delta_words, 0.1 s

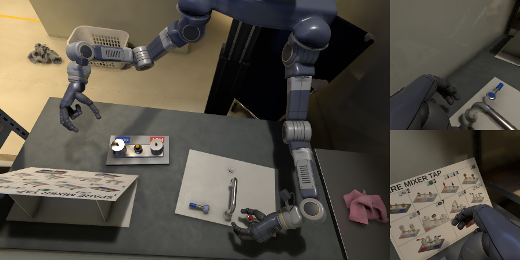R -306 618 378, 50 69 -52, -73 1 -69, 67, tips 15 6 125, 23 88 126, 7 88 125, -10 40 66, -21 39 59. L 253 750 92, -51 77 38, 60 0 80, 44, tips 15 -17 124, 24 -76 125, 6 -76 125, -10 -40 66, -21 -39 60. Base. Camera 828, 10 85 51, 99 -12 0

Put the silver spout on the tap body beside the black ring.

R right 0 open 1t500500500i500500500r500500499l500500500 L down 20 away 1 tipaway 0 open 1t499500500i500500500m500499500r500500500l500500500 B500500500
